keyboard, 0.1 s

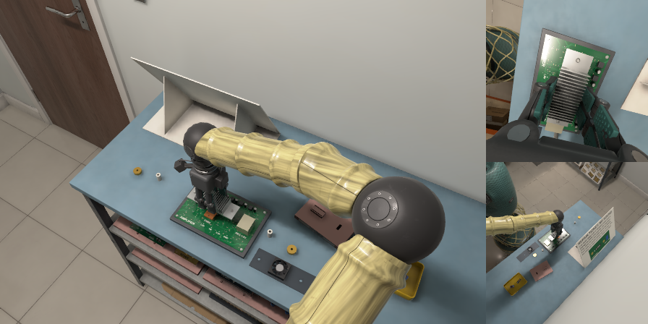R -106 914 583, 1 100 0, 50 0 86, 43. Base. Camera 997, -2 79 61, 100 3 0

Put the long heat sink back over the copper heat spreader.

> f2 x6
